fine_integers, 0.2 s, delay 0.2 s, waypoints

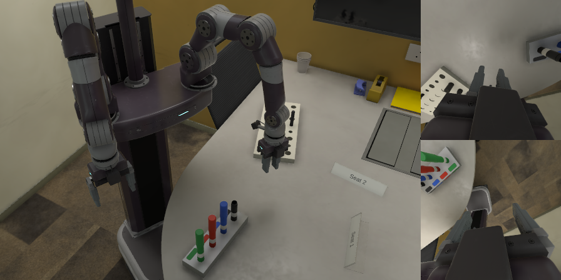R 342 -263 318, 0 0 -100, 0 -100 0, 94. L 383 279 163, 0 -2 -100, -9 -100 2, 30. Base. Camera 1148 -443 1184, -64 40 -65, 54 84 -1
34184,-26311,31813,-31413,-4,20,9400,38261,27883,16252,31202,-1343,72,2991,0,0,0

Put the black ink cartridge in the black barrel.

34201,-26352,31783,-31426,-2,7,9400,34169,37440,15798,31282,2043,-39,2991,1,7,-1
